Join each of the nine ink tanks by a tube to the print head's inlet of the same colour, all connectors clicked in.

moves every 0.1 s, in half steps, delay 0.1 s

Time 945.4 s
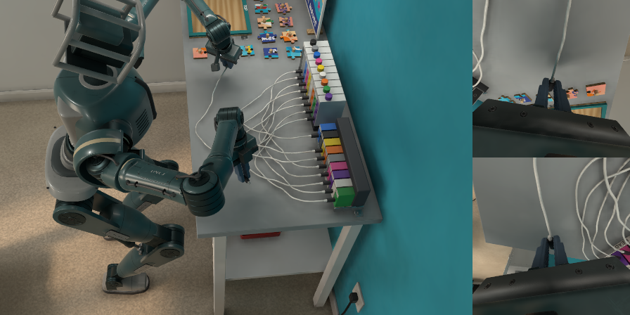C554 R525820465525594477567501575012e497750409 L511821579519594528417500556011e453762620

R595502584501446498500 L608500511501554498500e528496483
R595502586501444498500 L609500513501556498500e530502482
R595502586502444499500 L609504513500556500500e535506479
R595506580502446499500 L606508511500556500500
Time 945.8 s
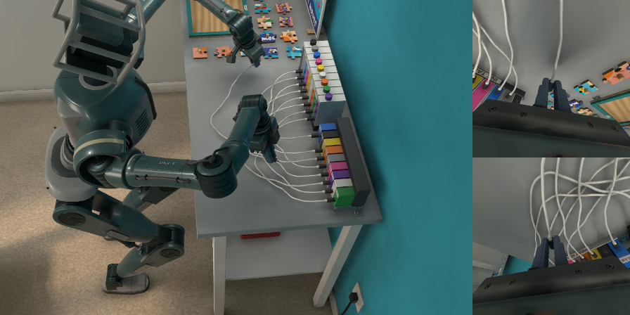C554 R546820483532594489531501595012e503754423 L535821582529594518447500585011e460761616

R599514570501444498500 L604518510501556498500
R589522552501452498500 L588524508499546498500
R571524528499466498500 L567522507499534498500
R551518509499478498500 L545516503499522498500
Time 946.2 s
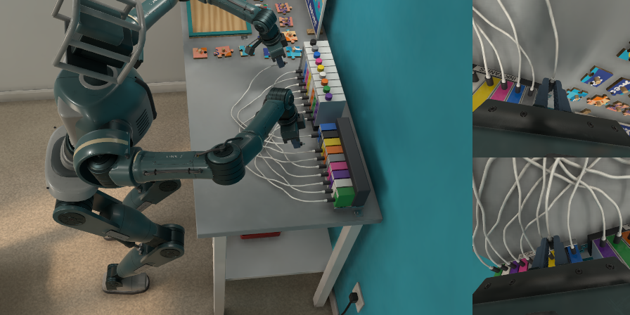C554 R565823497533594502494500600012e507762434 L555824584533594506481500598011e469766610

R534510502 L528508502
R519504500 L515502500
L506500500
hold
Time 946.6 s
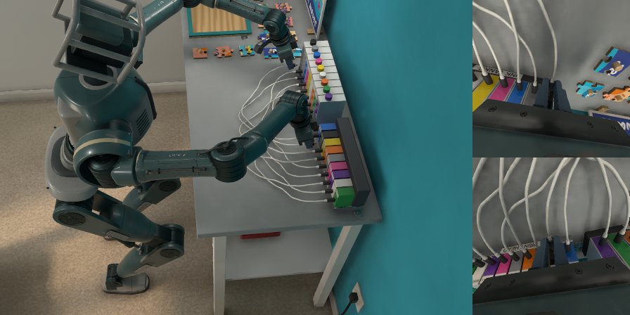C554 R572825498534594504487500599012e507765437 L561826584534594504488500599011e471767608

hold
hold
hold
R506498500 L505500503
R513498500 L511500503
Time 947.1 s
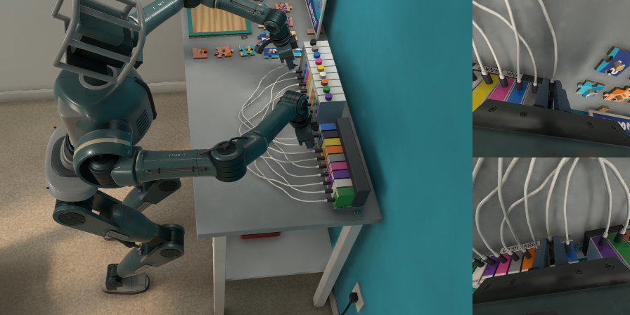C554 R572824497534594504488500599012e507765437 L561826584534594504487501599011e472768607

R513500502 L513500502
R513500502 L513502502
R515500502499500498500 L513500502502500499500
R519500500501500496500 L517500501501500498500
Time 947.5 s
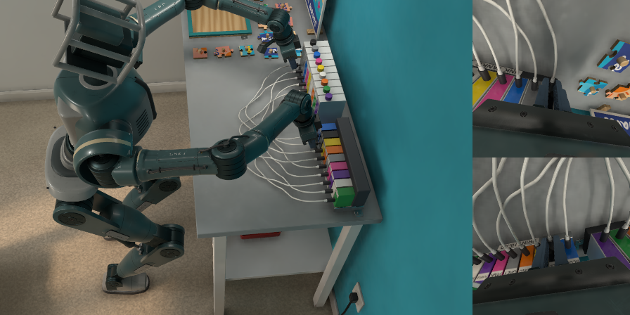C554 R575824498534594504488501599012e508766440 L564826584534594504487500599011e474768605

R525498501502500493500 L524498503502500493500
R531498499501500491500 L529498506501500491500
R535496500503500489500 L533496507501500489500e506496492
R542496500502500487500 L538496507500500487500
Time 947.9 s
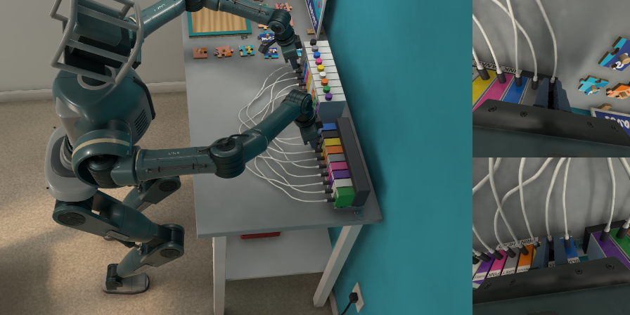C554 R576825498534594504487500599012e508767441 L565826584534594504488500599011e475768604

R544494499502502487500 L540496507502500487500
R541494498502502487500 L535496506502500487500
hold
R537494497 L533496507
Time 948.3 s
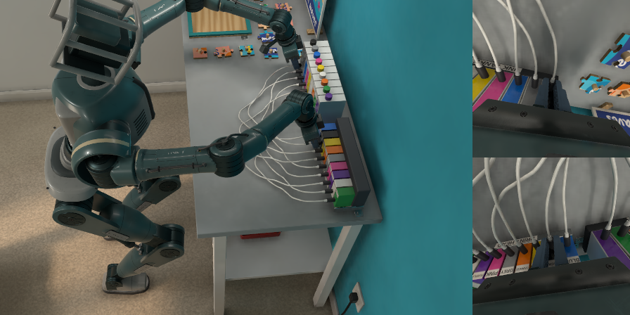C554 R577825498535594504487501599012e508767442 L566826585535594505488500599011e475768603

R527496498502500493500 L525496505500498492500
R514496498501500498500 L511498503499498498500
R504498499500502500500 L502500501500500500500
R498498499500502500500 L496500499500500500500
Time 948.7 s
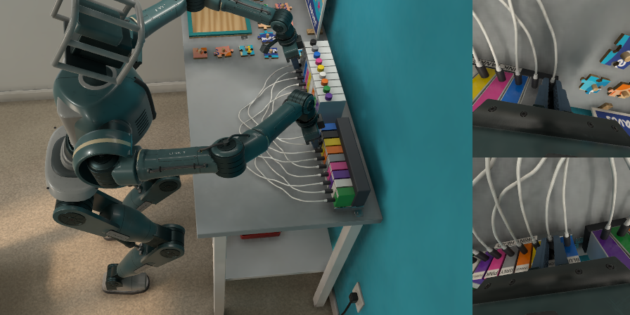C554 R577825498533594504487500599012e508767441 L566826585534594504488500599011e475768604

R495500497 L496500499
R497500497500500500500 L496500499
hold
hold
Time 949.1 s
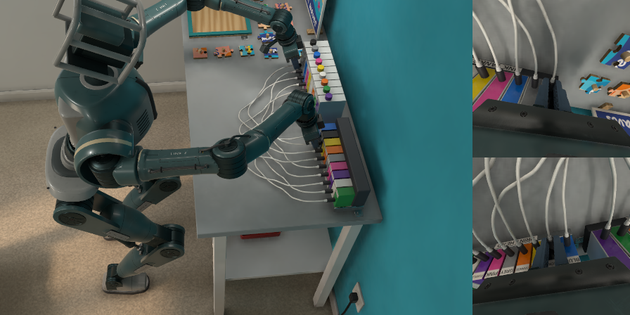C554 R577825498534594505487500599012e508766440 L566826585534594504488500599011e475768604

R498500499499500502510 L496500499499500502510
L498500499
R500498500
R502496499 L500498500
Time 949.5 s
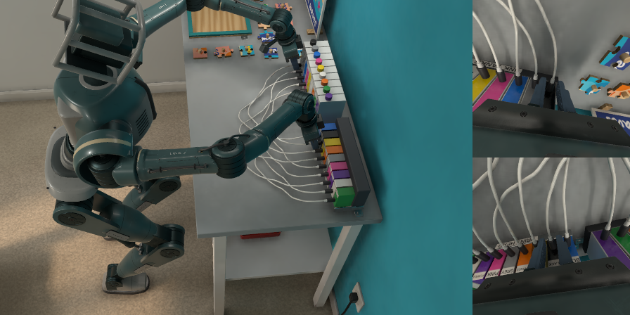C554 R576824498533594504487500599022e508766441 L565826584533594504488500599021e475768604

R491484499 L490484501
R476466497 L477464499
R458444494 L458444494
R443432492 L443432492e459460531
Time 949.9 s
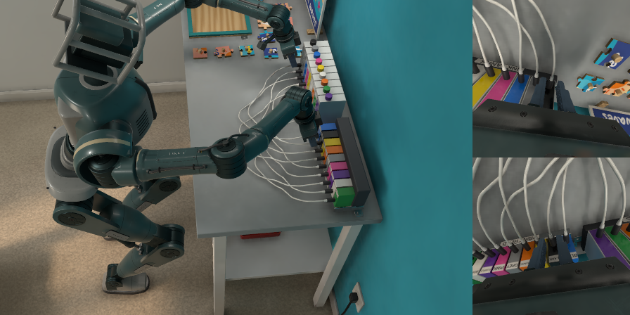C554 R572818497533594504487500599022e507762437 L560819584533594504488500599021e471765608

R428428491500502500500 L428428491
R419430489e477442453 L419430489
R417432488 L417432488
R417434488 L415434488
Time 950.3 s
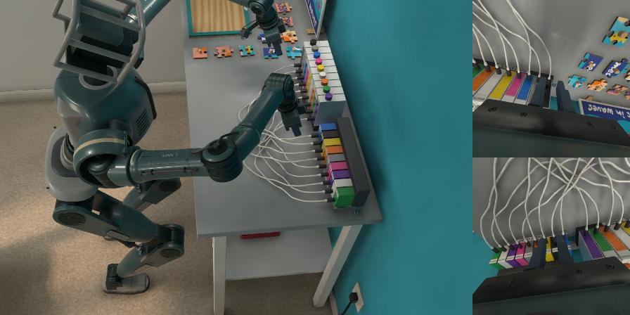C554 R555802495534594504488500599022e502749426 L543804582534594504488500599021e459758616

R424442490 L424442490
R435450493 L435450493
R453462496 L452462494
R470476497 L469476495
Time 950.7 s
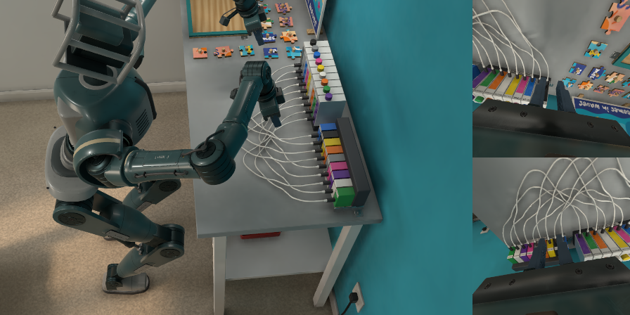C554 R541791494534594504488500599022e498743421 L529793580534594504488500599021e450756620

R485488498 L487490498
hold
L500500500
hold
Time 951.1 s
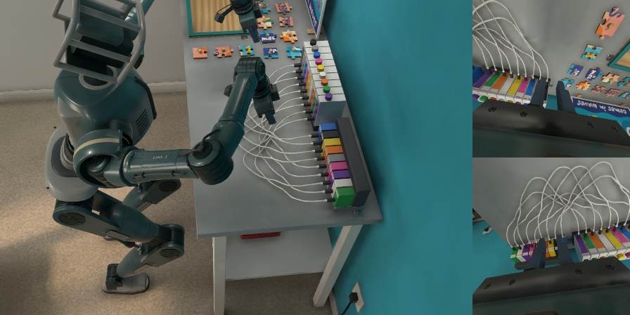C554 R539789493533594504488500599022e497742420 L527791580533594504487500599021e449755620

hold
hold
hold
hold
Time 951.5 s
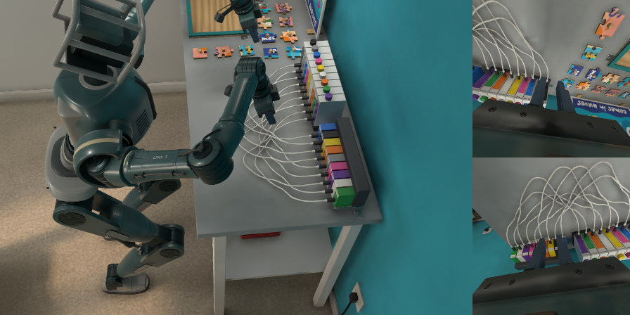C554 R539789493533594504488500599022e497742420 L527791580533594504488500599021e449755620

hold
hold
hold
hold
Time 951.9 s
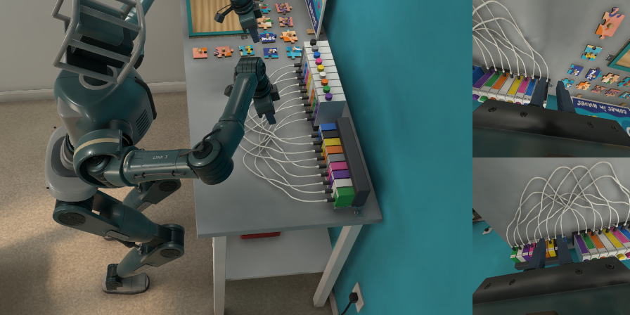C554 R539789493533594504488500599022e497742420 L527791580533594504488500599021e449755620

done
